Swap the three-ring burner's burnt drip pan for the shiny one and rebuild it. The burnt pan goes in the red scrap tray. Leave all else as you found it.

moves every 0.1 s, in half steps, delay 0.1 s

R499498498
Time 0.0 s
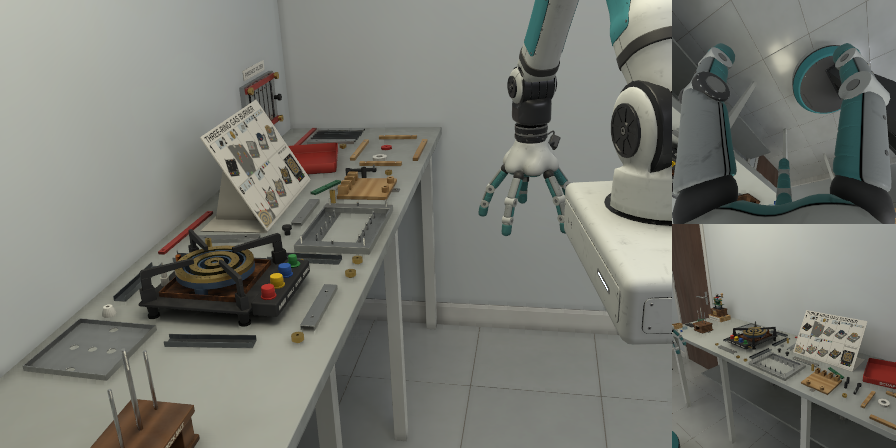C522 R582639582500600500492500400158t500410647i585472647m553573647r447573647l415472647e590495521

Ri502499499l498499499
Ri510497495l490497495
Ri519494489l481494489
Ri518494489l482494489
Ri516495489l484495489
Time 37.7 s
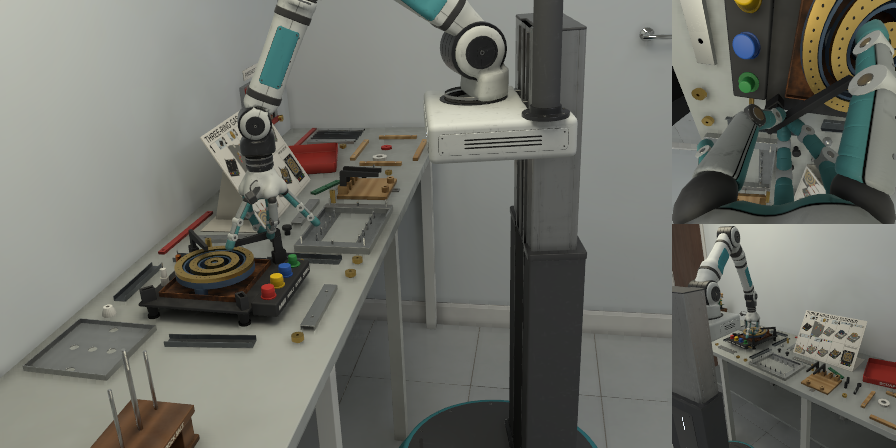C522 R448654627500600500452500588005t500490646i601467638m506508646r494508647l398467639e503506635

R506434510500494500500i493502504
R509434523500490500500i493502504l504501502
R515450543500482500500i493502504l505502503
R523468563500472500500i494502503l506502503
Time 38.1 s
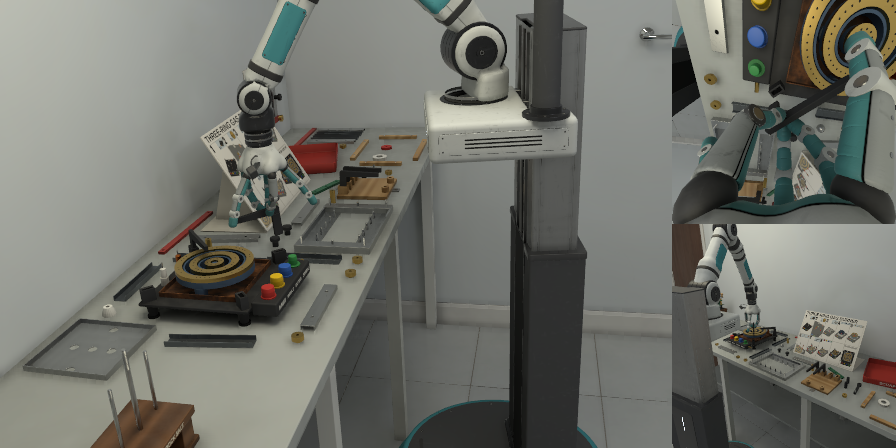C522 R449642632500600500445500584005t500490646i593469643m506508646r494508647l403468641e511498638

R530486587498462501500l505502503
R537496606498452501500
R540500618500446500500r510485489l504501502
R541500620502444499500
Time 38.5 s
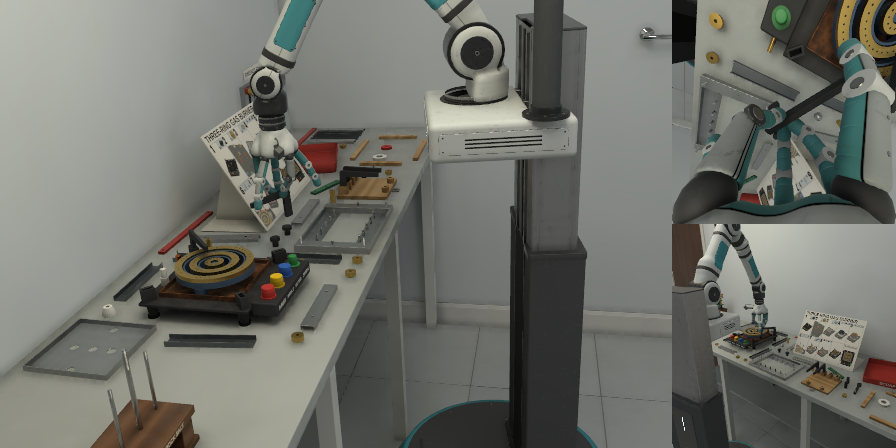C522 R456641650499600499424500565005t500490646i590471645m506508646r494508647l408470644e515495645

R542500622500444500500
R544502621500444500500
R542500622501444502500
R542500622503444501500
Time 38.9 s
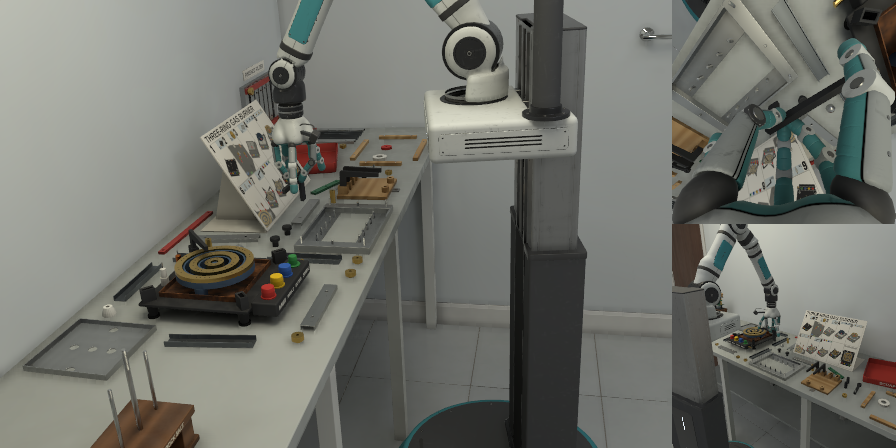C522 R464641676499600498404500528005t500490646i589471645m506508646r494508647l410471645e519494658

R542500622502444499500
R541502620502444499500
R541502620500444500500
R542502622500444500500
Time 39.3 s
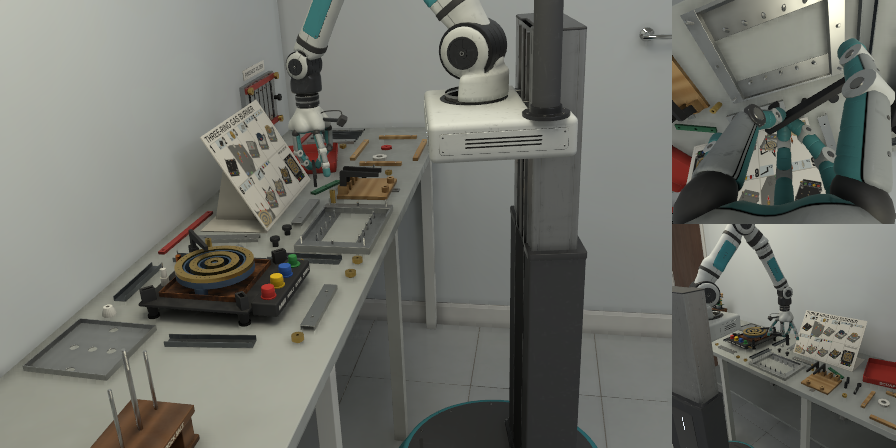C522 R474642705500600498402499482005t500490646i589471645m506508646r494508647l410471645e523496673

R542500622502444499500
R542500622502444499500
R541500620502444499500
R541500620502444499500
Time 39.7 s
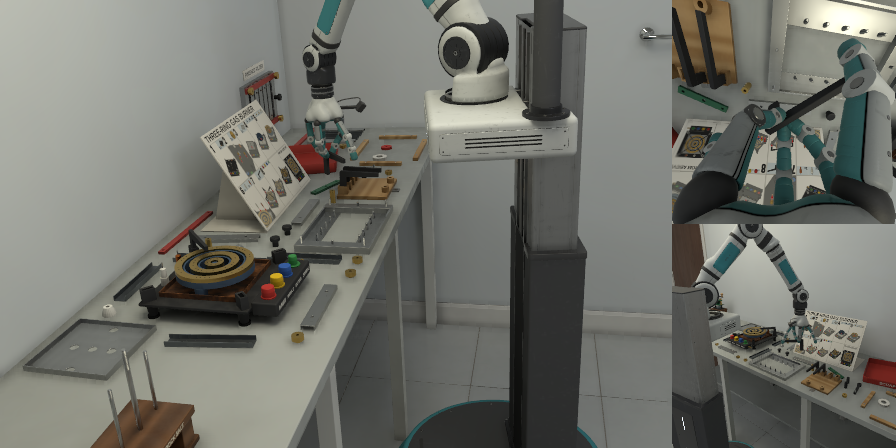C522 R484642731501600497417499444005t500490646i589471645m506508646r494508647l410471645e527500686

R541500620502442499500
R543500619502444499500
R541500616502446499500
R540504610502448499500
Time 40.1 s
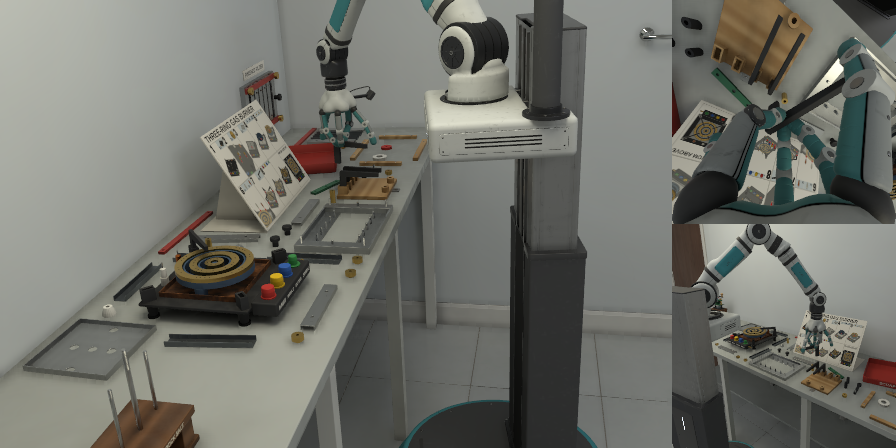C522 R491643754502600498443499418005t500490646i589471645m506508646r494508647l410471645e529506695

R532514590502456499500
R526528569500466500500
R517550546500476500500
R510566527503486501500
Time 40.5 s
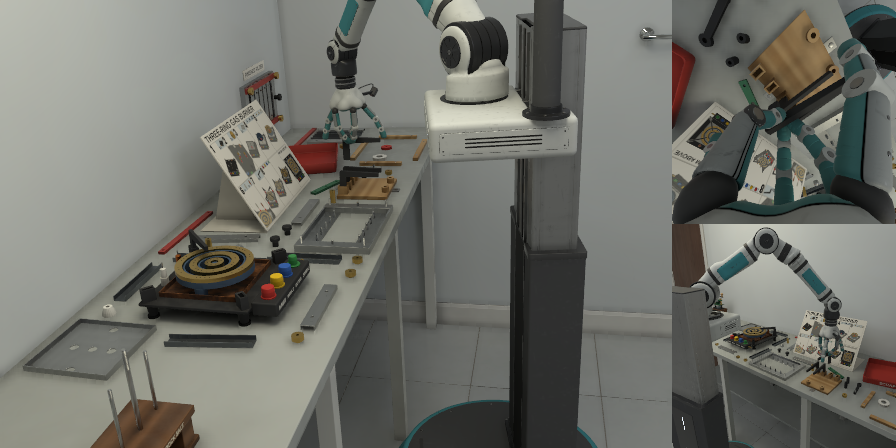C522 R498648772503600498470499405005t500490646i589471645m506508646r494508647l410471645e532515706

R505558511503494501500
R503538501
R502516496
hold
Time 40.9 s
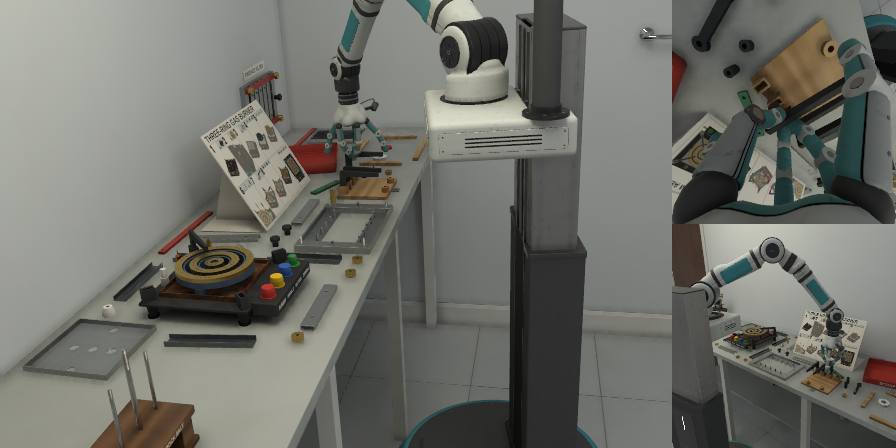C522 R499660775503600499475499403005t500490646i589471645m506508646r494508647l410471645e530524712

R501496497
hold
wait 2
R502496496
R501496494
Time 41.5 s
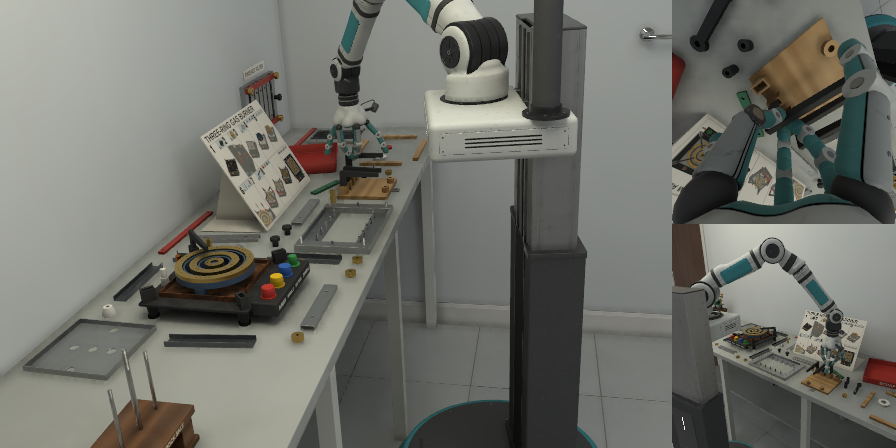C522 R499660775503600499474500403005t500490646i589471645m506508646r494508647l410471645e530524712

hold
hold
hold
R502498496
R502502496500498500500
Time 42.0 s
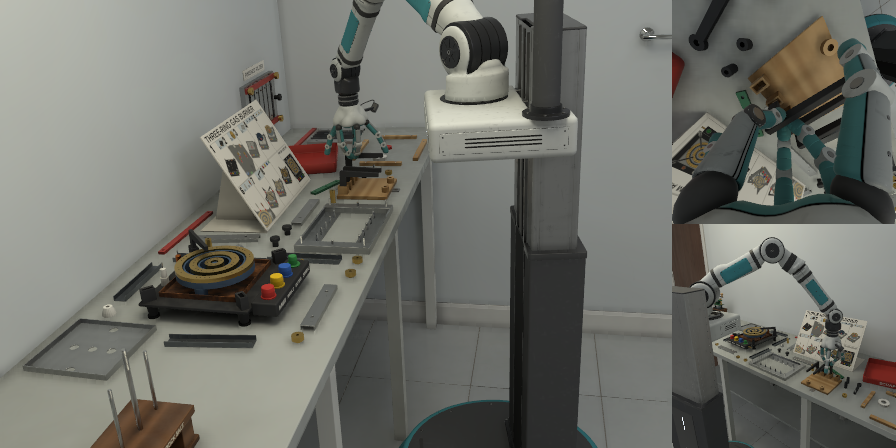C522 R498660775503600499474500403005t500490646i589471645m506508646r494508647l410471645e530524712

R502504496
R502506496
R502508496t501519488m490486490r510484488
R503508498
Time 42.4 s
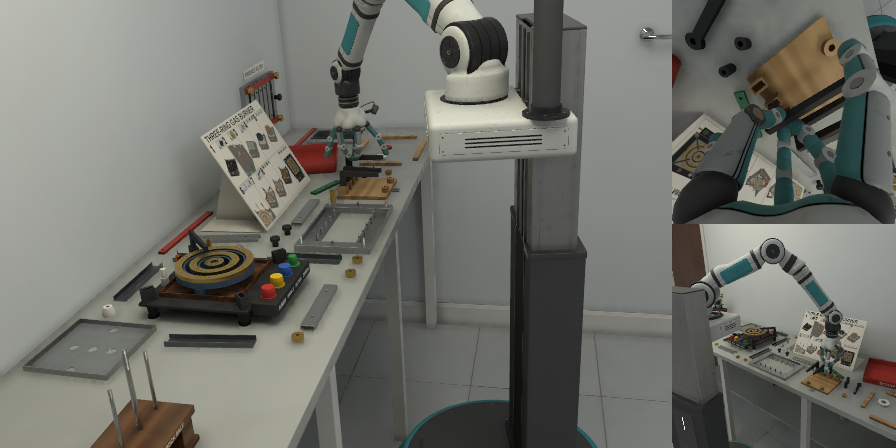C522 R499662774503600499475500403005t500490646i589471645m506508646r494508647l410471645e530525712

R502506499
R502506499
R501508497
R502508496
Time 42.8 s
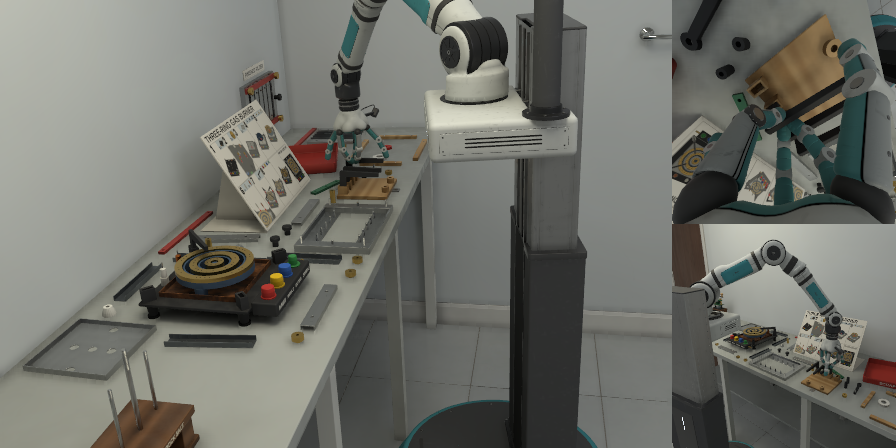C522 R499664774503600499475499403005t500490647i589471645m506508647r494508647l410471645e529527713

R501506497
R502506499
R502508499
R503508498
